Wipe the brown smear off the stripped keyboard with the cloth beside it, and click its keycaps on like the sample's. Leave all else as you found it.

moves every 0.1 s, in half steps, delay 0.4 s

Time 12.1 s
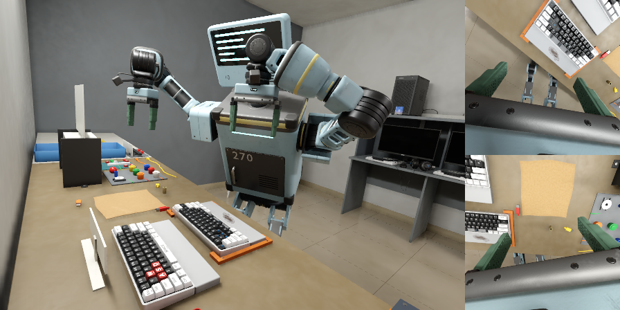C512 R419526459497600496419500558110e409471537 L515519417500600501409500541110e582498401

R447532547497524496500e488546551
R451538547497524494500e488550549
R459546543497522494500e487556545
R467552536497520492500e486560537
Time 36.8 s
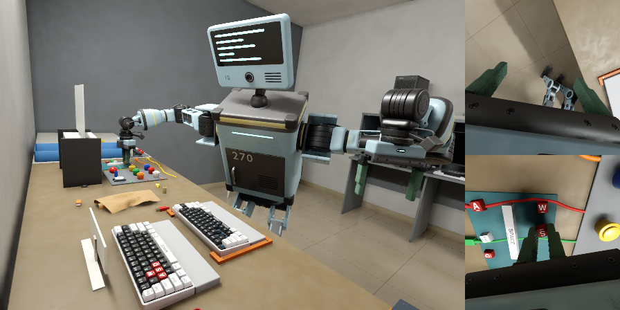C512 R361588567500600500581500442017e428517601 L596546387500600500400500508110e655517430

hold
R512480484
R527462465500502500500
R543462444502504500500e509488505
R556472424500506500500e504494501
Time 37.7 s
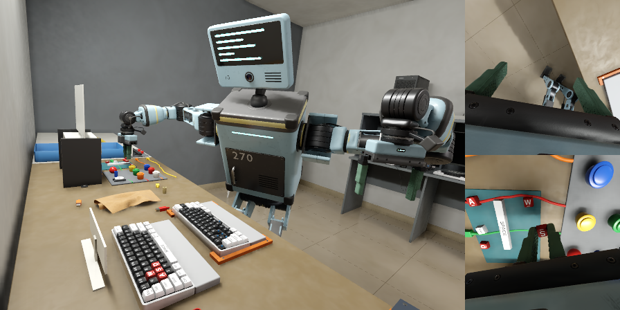C512 R365582562500600500580500441017e430514602 L596546387500600500400500508110e655517430

R562500411500504500500e463504474
R562500411500504500500e456510467
R562500411500504498500e448512458
R562502411500504498500e443512449
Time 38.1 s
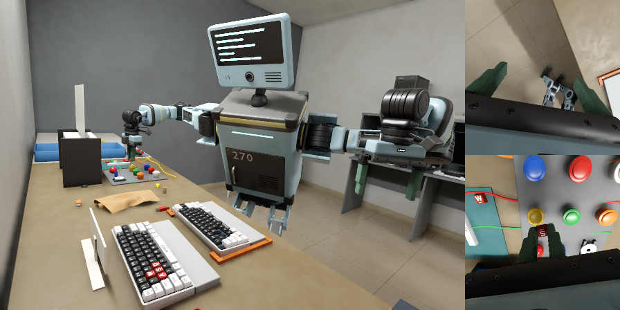C512 R380579540500600500578501438017e427513600 L596546387500600500400500508110e655517430

R562500411498506500500e442516441
R565502412
R565500414500504498500
R567500414500504498500
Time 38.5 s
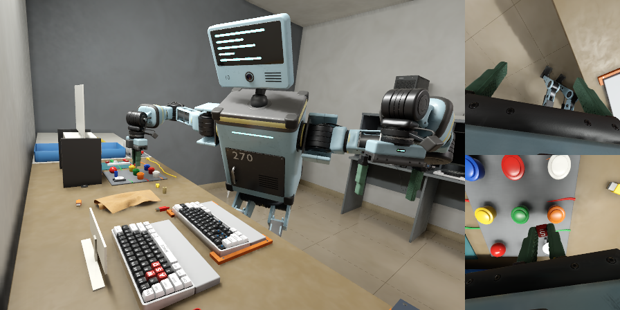C512 R394579520500600501576501435017e418515593 L596546387500600500400500508110e655517430

R567500416500504500500
R567500416498506500500
R571500415
R569502418500504498500
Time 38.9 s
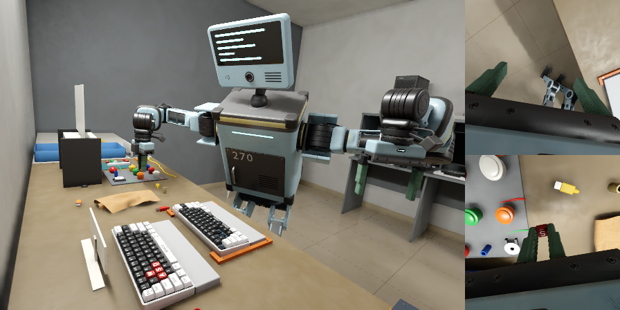C512 R407579503500600500574501433017e404519577 L596546387500600500400500508110e655517430

R571500415500504498500e480522366
R571500417500504500500
R573500417500504500500
R574500421500506498500
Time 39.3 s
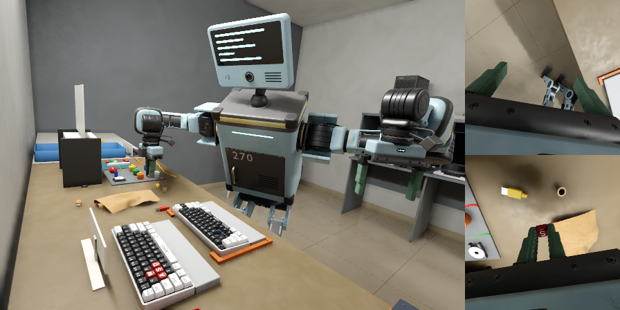C512 R424579482500600500572500431017e393525553 L596546387500600500400500508110e655517430

R574500421
R576500420498504500500
R576500422498504500500e542504388
R576500422500504500500e549500394
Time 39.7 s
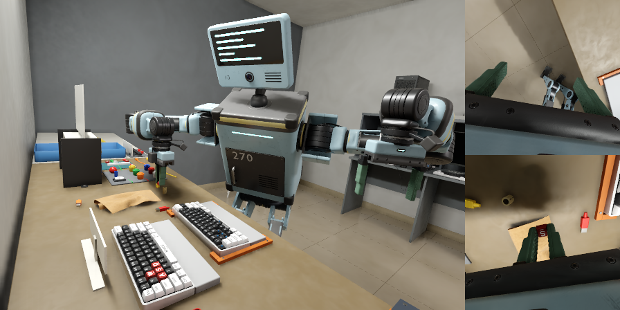C512 R440579464500600501570501428017e391530523 L596546387500600500400500508110e655517430

R576498420500504498500e557502401
R576500422500504498500e562502409
R576500422498504500500
R576498420498504500500
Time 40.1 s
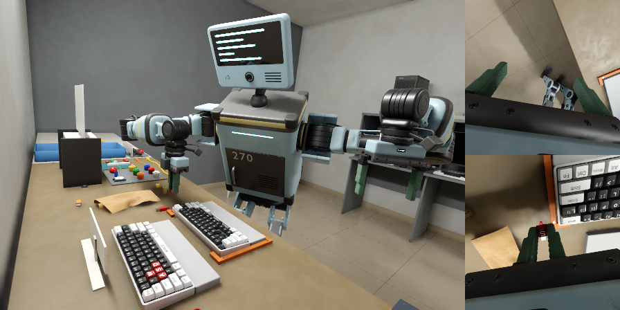C512 R457579447500600500567501426017e399533497 L596546387500600500400500508110e655517430

R576500420500504498500
R574502423500504498500
R574506423498504500500
R573514425498504500500
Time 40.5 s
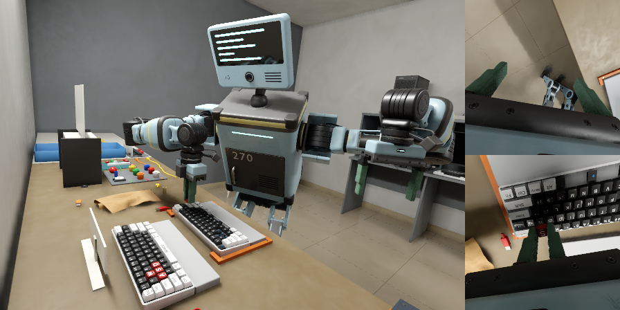C512 R474579429500600501565501424017e413533476 L596546387500600500400500508110e655517430

R555524442
R534528460498502498500
R517520479
hold
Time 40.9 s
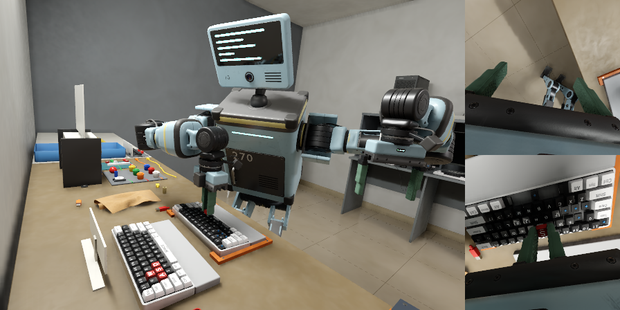C512 R491580412500600501562501422017e431533461 L596546387500600500400500508110e655517430

R500500500500500500500
hold
R500502500
R500512500500500502500
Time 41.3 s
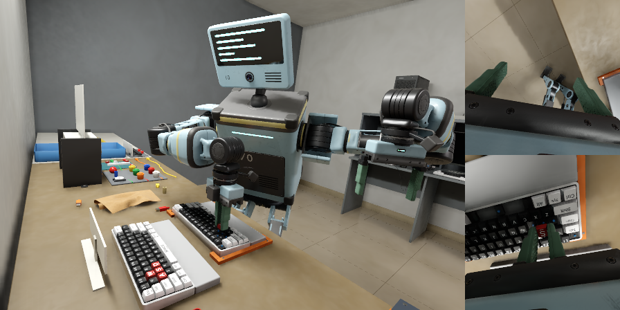C512 R500584403500600500561500421017e443534455 L596546387500600500400500508110e655517430

R502520502498498502500
R504520501498498502500
R502514500500500500510
R500508500500500500505
R498500500
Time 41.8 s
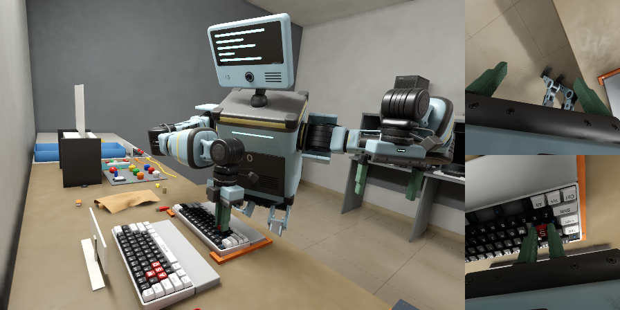C512 R500585403500600500561500421017e443535455 L596546387500600500400500508110e655517430

R498488500
R500480500502500498500
R500484500
hold
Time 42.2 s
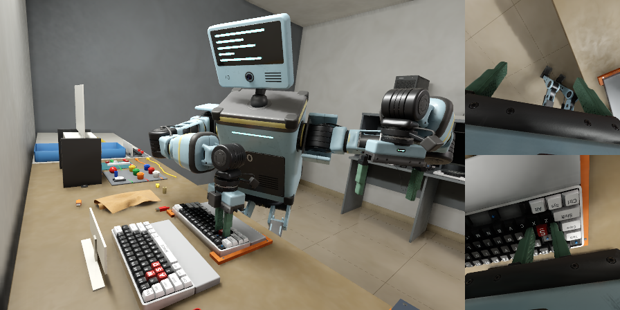C512 R500589403499600500562500421022e444536455 L596546387500600500400500508110e655517430

hold
hold
R500500500500500500478
hold
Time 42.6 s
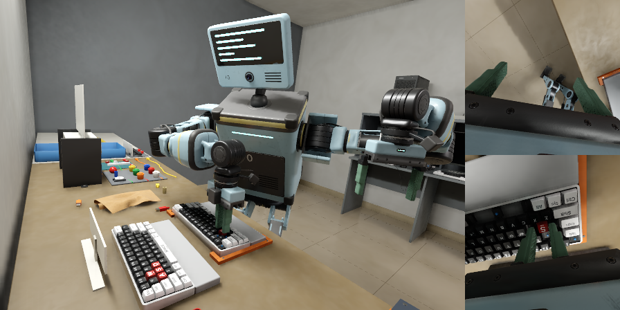C512 R500586403500600500562500421022e443535455 L596546387500600500400500508110e655517430

hold
hold
hold
hold
R502502500
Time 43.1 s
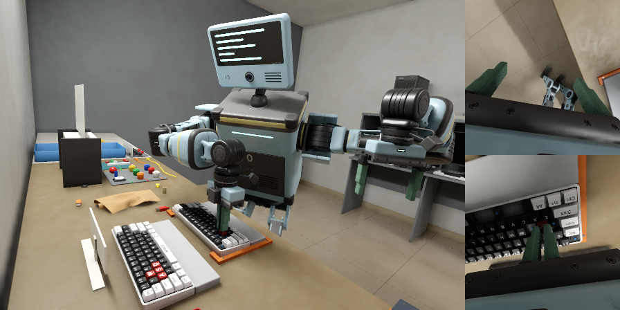C512 R500586403500600500562500421000e443535455 L596546387500600500400500508110e655517430

R502508502
R502514502
R500518500
R500524500
R500532500
R500534500
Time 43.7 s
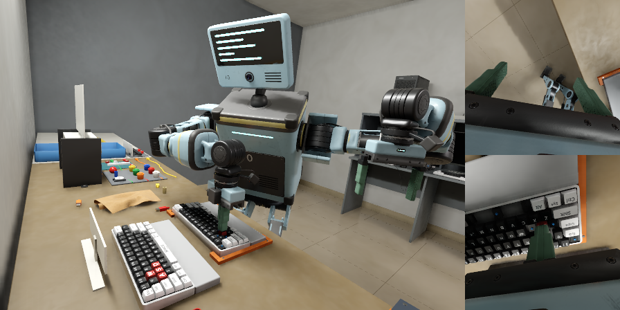C512 R500586403500600500562500421000e443535455 L596546387500600500400500508110e655517430

hold
hold
R498506502
R493480507
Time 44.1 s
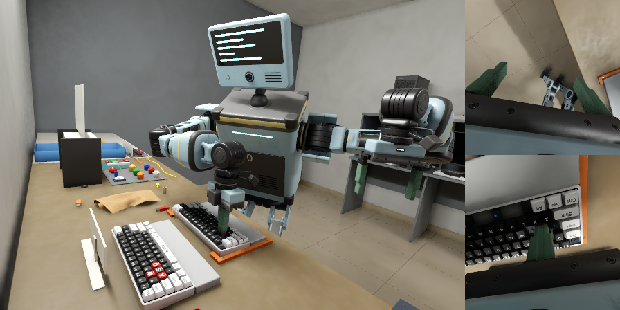C512 R500587403500600499562500421000e443536455 L596546387500600500400500508110e655517430

R472460529
R450452555500498500510
R433470570500498500507
R425490575500498500504
R422500578
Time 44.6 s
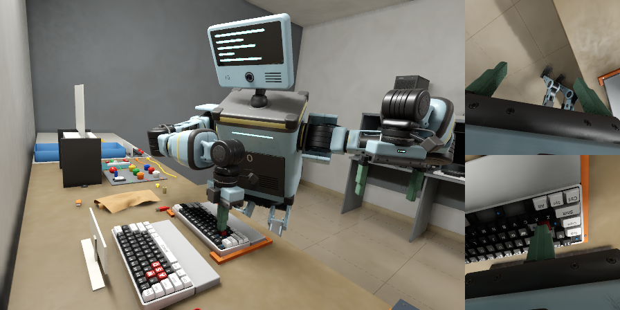C512 R500586404500600500562501421000e442535455 L597547386500600500400500508110e655517430

R424500578502498500505
R424500578e423496576
R423500576
R422500578500498502500
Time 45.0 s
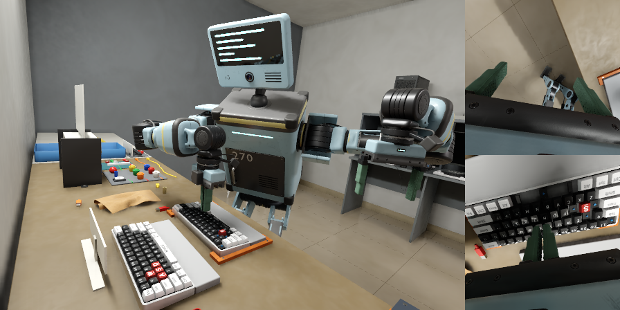C512 R484579420500600500563500422007e425533465 L596546387500600500400500508110e655517430

R424500578500498502505
R425502575
R424502578502498500503
R426500577
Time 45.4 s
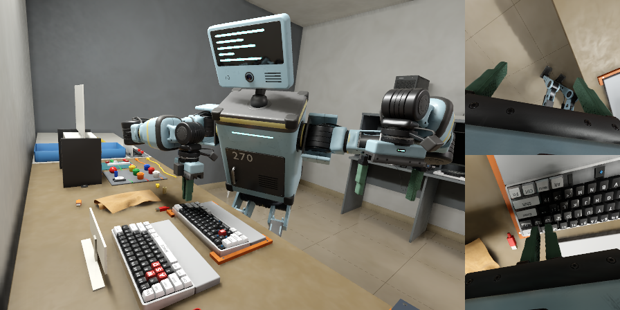C512 R467579437500600500563500423010e408533481 L596546387500600500400500508110e655517430

R426500577500498502500e469482617
R426502579e480478621
R428500581500498500505e491480627
R430500580e501478630
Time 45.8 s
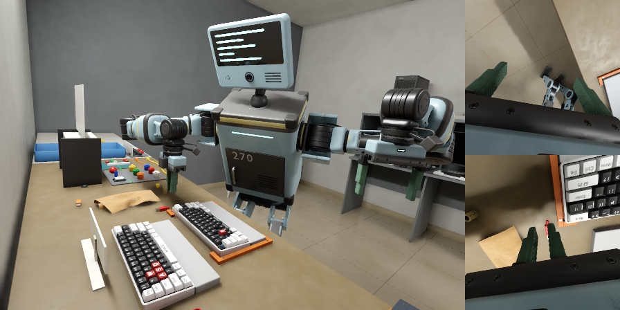C512 R450579454500600500565500424018e396533504 L596546387500600500400500508110e655517430

R429500583502498500503
R431500582
R435500584
R435500586500498502500
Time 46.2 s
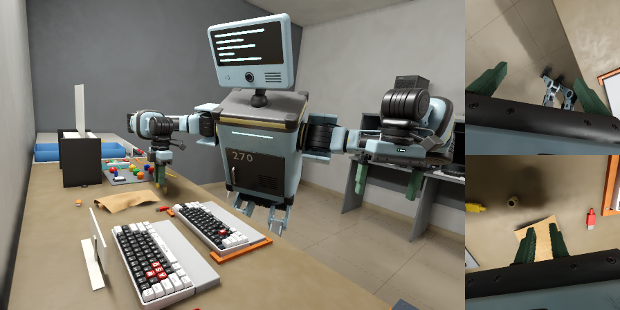C512 R434579471500600500566500425023e391529531 L596546387500600500400500508110e655517430

R435500586
R435500588
R439500587500498500500
R442500589e569478584
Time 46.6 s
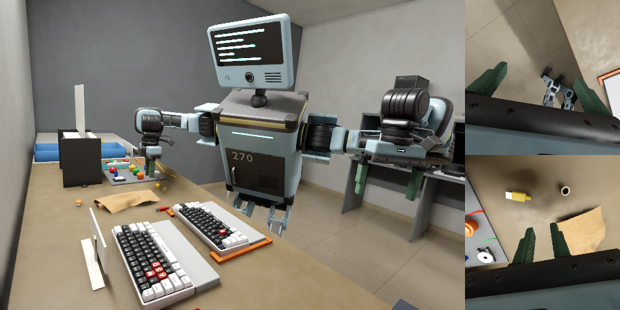C512 R419579489500600500566500425026e395523560 L596546387500600500400500508110e655517430

R442500591e566490568
R444500592502498502500
R447500594
R447498594500498500500
